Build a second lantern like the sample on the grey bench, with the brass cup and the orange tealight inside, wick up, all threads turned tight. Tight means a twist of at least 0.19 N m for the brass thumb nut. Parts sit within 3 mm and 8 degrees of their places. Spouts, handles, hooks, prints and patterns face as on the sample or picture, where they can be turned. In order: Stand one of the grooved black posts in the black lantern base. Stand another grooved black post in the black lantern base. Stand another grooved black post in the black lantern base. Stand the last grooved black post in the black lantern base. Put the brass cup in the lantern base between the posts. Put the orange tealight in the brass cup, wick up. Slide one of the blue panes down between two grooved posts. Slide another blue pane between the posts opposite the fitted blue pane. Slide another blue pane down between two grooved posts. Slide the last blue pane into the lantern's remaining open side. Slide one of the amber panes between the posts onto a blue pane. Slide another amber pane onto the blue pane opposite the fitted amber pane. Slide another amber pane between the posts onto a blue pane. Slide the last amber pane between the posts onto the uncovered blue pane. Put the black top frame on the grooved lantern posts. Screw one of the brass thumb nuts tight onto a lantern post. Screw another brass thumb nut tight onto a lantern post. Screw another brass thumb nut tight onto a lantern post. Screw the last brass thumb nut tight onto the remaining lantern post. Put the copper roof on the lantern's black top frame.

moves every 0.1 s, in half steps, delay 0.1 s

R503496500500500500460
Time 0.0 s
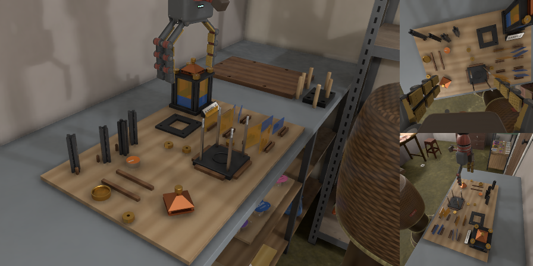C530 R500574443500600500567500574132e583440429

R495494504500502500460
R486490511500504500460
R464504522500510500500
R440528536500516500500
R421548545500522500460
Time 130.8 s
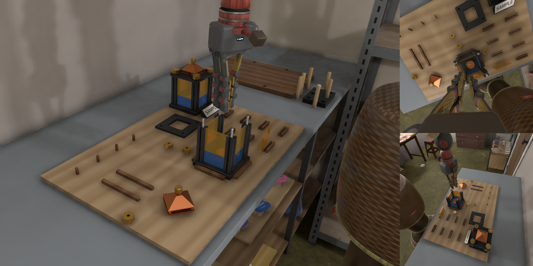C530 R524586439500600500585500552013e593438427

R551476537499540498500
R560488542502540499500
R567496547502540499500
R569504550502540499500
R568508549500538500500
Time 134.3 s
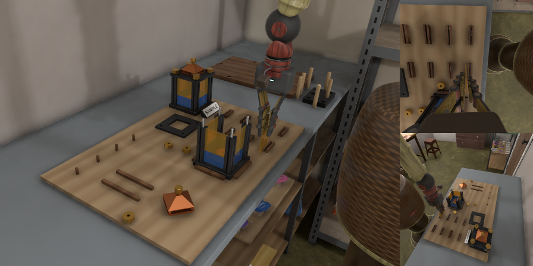C530 R554619462500600501587500450002e587451446

hold
hold
hold
R503494500
R503480500500498500500
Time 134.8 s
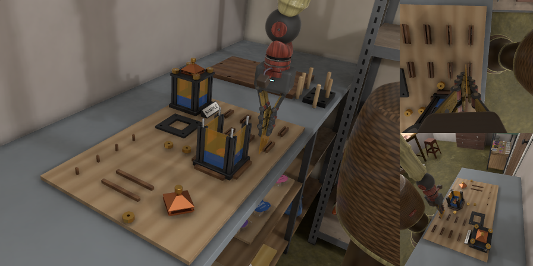C530 R554619462500600501587500450001e587451446

R503460500500494500500
R503440500500484500500
R502430499500472500500
R499424498499466498500
R493422498499464498500
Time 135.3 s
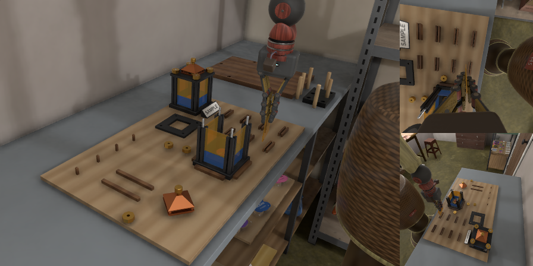C530 R554605462500600501594500466001e597442440

R488422497499462498500
R484424492499462498500
R478426491500462500500
R474426489498462501500
R469430486497462500500
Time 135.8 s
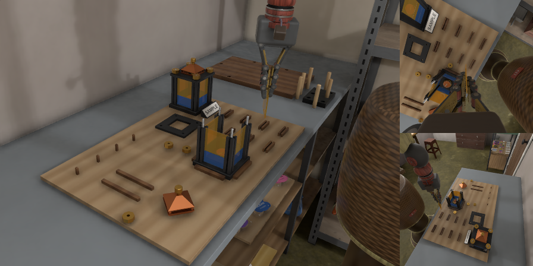C530 R549586460500600501600500499001e607433434

R465432484499462498500
R461436482500462500500
R458438482500462500500
R458444482498462501500
R462456484498462501500
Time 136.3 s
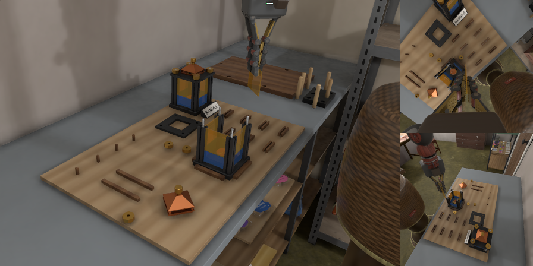C530 R538570456500600501595499532001e611430429

R466472486498462501500
R470484488500462500500
R477500490500462500500
R481512492500462500500
R490530493500462500500
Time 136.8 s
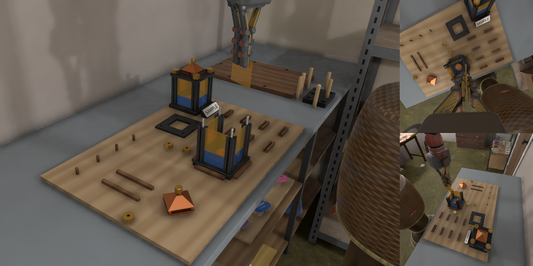C530 R531568453501600501578499562001e607431429

R492542496498464501500
R498554497498466501500
R500556500500468503500
R504548499501476502500
R504532499501486502500
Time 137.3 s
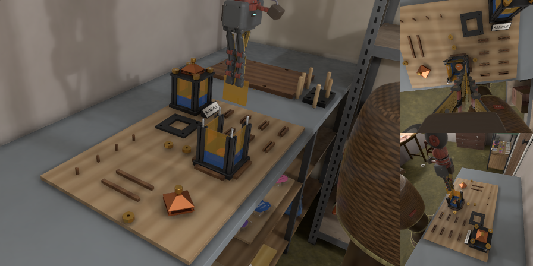C530 R529581452500600500557500582001e598435431

R504516499500494500500
hold
hold
hold
R503508500
R503520500
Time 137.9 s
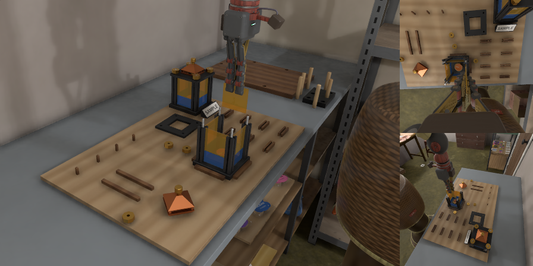C530 R529584452501600500555500583001e596437432

R504528499
R504526499501500502500
R506522501
R506518501
R503522500
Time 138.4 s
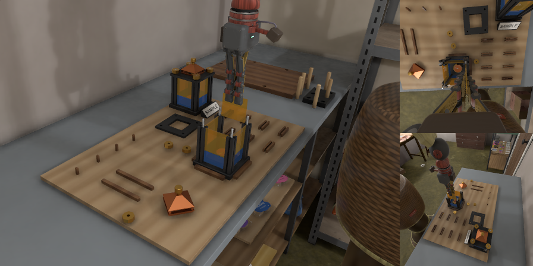C530 R529591452500600501555499583001e592440433

R503530500
R503542500
R504550499
R504548499
R503538500
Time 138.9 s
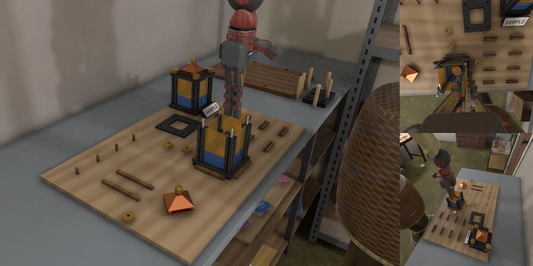C530 R529603452501600500555499583001e584446435

R503526500
R504516499
R503506500
hold
hold
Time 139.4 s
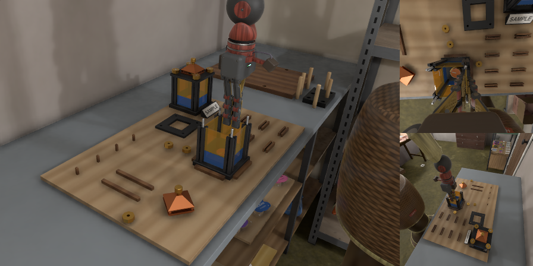C530 R529607452500600501555499583001e582448436

R503500500500500500510
R504500499500500500507
hold
hold
hold
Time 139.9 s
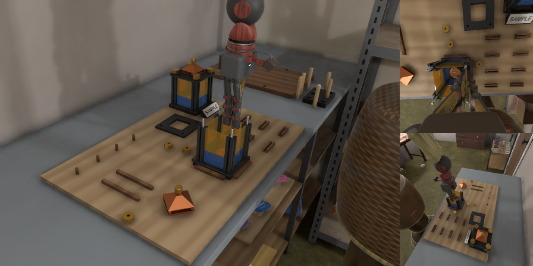C530 R529607452500600501555499583009e581448436

hold
R503486500500504500500
R503470500500510500500
R501448502500518500500
R500430503500528500500
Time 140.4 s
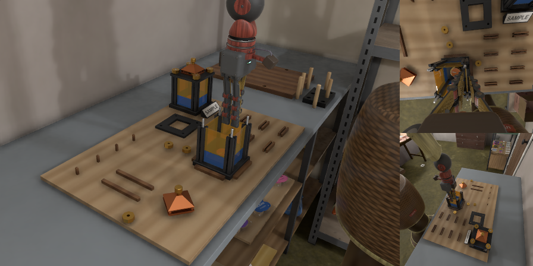C530 R529602452500600501560499580013e585445435

R495424509500536500500
R488430517500540500500
R477446525500542500540
R470462533499542498540
R463480544499540498540
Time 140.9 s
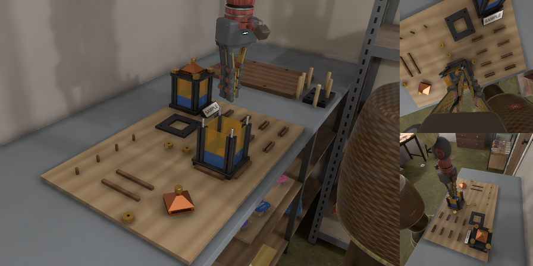C530 R525587457500600501584499554013e591440435

R458494550500540500540
R451506558501540502540
R445518563501540502540
R443524567501540502540
R441526568501542502540
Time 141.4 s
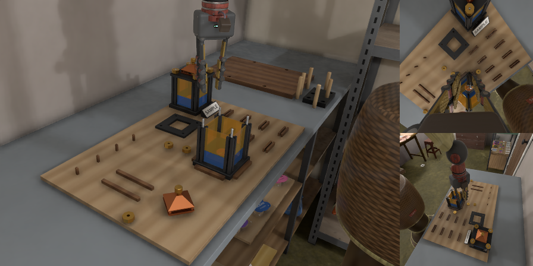C530 R511590472501600500598499521040e580447443

R444530565501542502540
R448536560501540502540
R456542551501540502540
R463548544501540502540
R470558533501540502540
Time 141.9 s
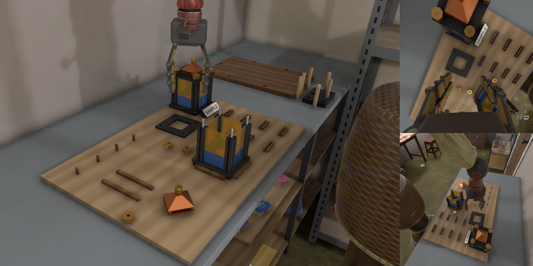C530 R498601487501600500599499485085e568460453

R478568524502540503537
R488574517502540503500
R496578511501538502500
R499570506501532502500
R503554500501522502500
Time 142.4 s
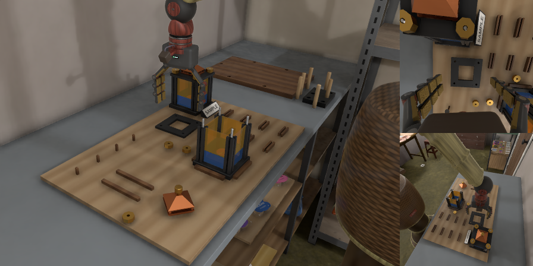C530 R494620491501600500588499453122e559474459

R502530499501512502500
R503510498
hold
hold
hold
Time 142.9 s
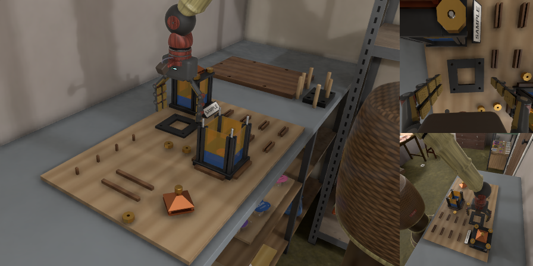C530 R494624491501600500585499448122e558477459

R503514500
R503532500498500501500
R506540501
R501530502
R503516500
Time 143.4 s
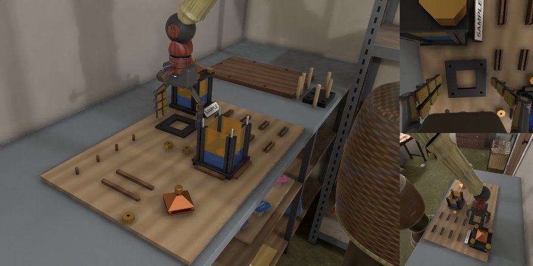C530 R494631491501600499585499448122e555482461

hold
hold
R503496500500500500476
R503496500
hold
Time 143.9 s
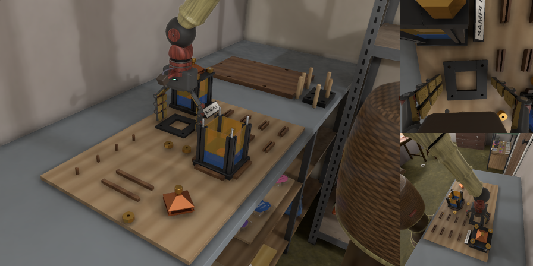C530 R494632491501600499585499448122e555483461

hold
hold
hold
hold
hold
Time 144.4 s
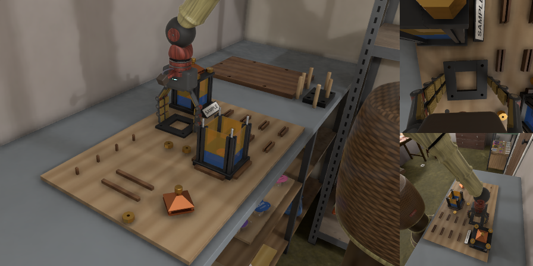C530 R494632491501600499585499448106e555483461

hold
hold
R502494499501500502490
R503478500
R503456500
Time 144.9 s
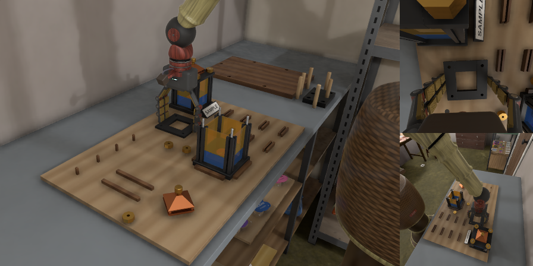C530 R494631491500600500585500448106e556482460

R501424502
R503402498
R507388492
R514388482
R526400462
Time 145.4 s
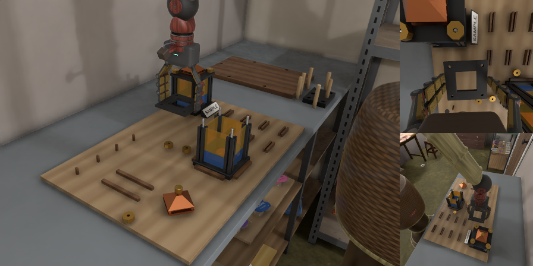C530 R495608489499600500585501448105e564466456

R537414444
R550440424499502498500
R556458412
R562478407499502498500
R562484407499502498500
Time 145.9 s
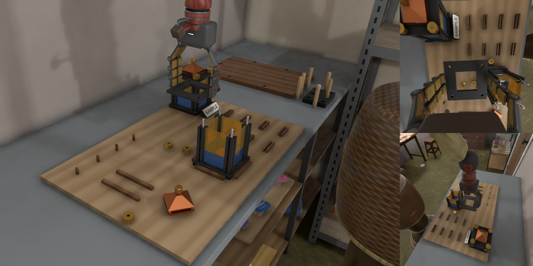C530 R507595470500600501585501447105e576451443

R562486407
R562486407499502498500
R560486411
R554490419
R537502444
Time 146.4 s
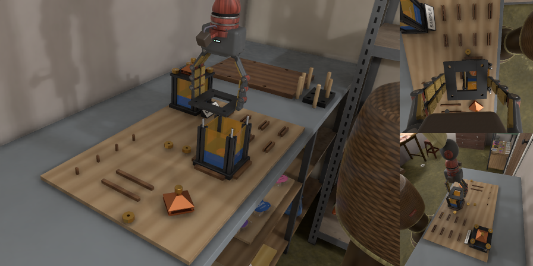C530 R521592447500600501584501446105e587442431

R521514471
R508514491
hold
hold
hold
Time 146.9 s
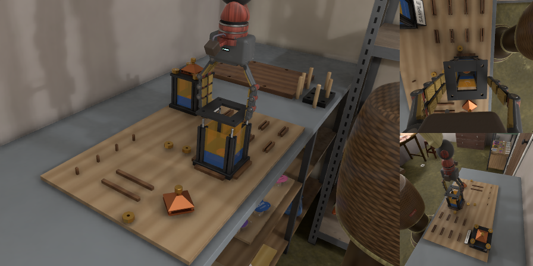C530 R523595444501600500584500446105e586443430

hold
hold
R503504500500502500500
R503512500499502498500
R503516500
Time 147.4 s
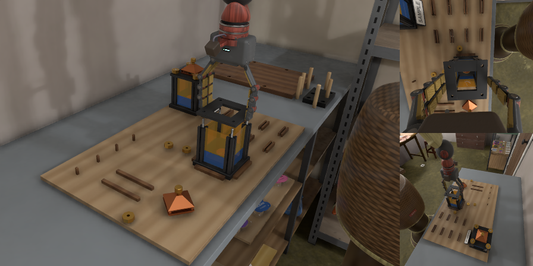C530 R524596443501600500584499445105e585444430

R503514500
R503514500
R504512499
R504514499
R503512500
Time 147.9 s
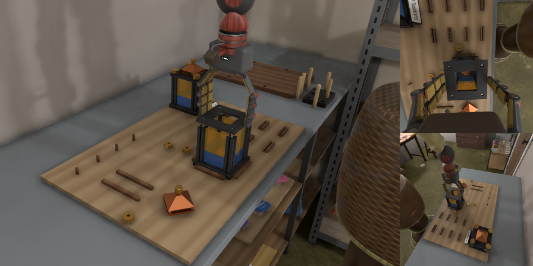C530 R524601443501600500584499445105e582446431

R503514500
R503512500
hold
hold
hold
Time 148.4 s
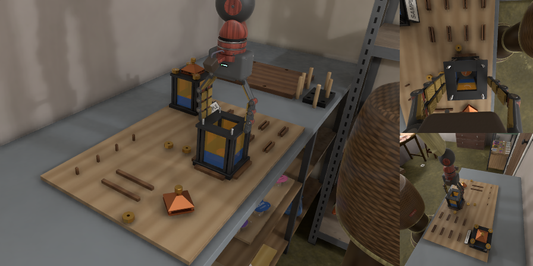C530 R524604443501600500584499445105e580448431

hold
R503498500500500500513
hold
hold
hold
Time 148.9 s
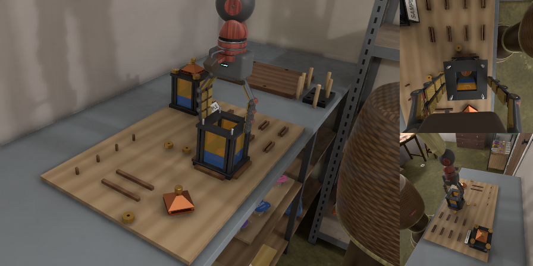C530 R524604443501600500584499445105e580448431

hold
hold
hold
hold
R503486500498498501500
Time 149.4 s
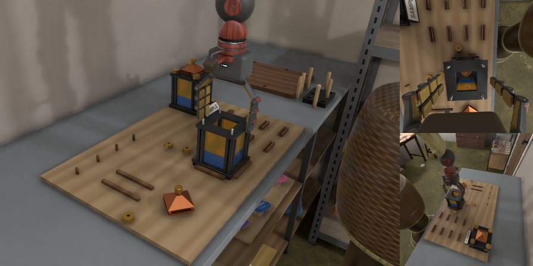C530 R524604444501600500584499445119e580448432

R503470500498494501500
R495446504500486500500
R486428508500476500500
R467428516500468500460
R447442526500464500460
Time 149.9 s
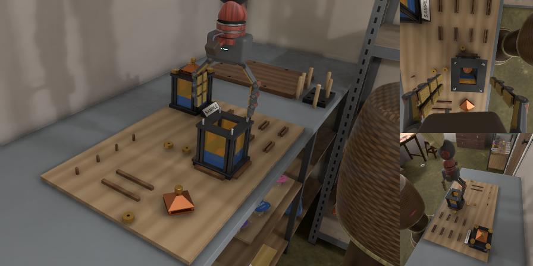C530 R520591445500600500591499459119e586442431

R426466534500464500460
R410486541500466500500
R409504542501466502500
R413520541501464502460
R427538536501464502460
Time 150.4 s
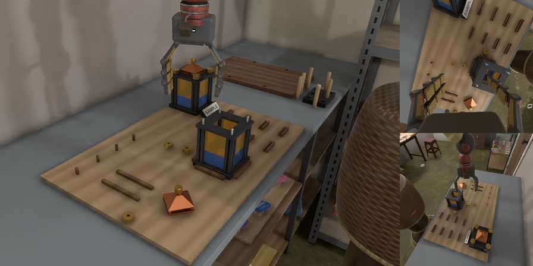C530 R498589455502600500599498490098e574450436

R442556529500464503460
R460576520501464504460
R477590513501466504460
R494598505501468504465
R498594501501470504500
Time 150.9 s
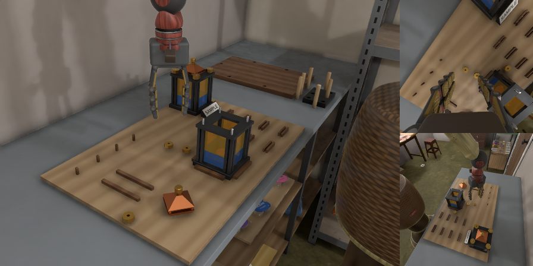C530 R488609460501600500598499521053e559466441

R504578499501476502500
R504556499501484502500
R504530499
R504512499500498503500
R504500499
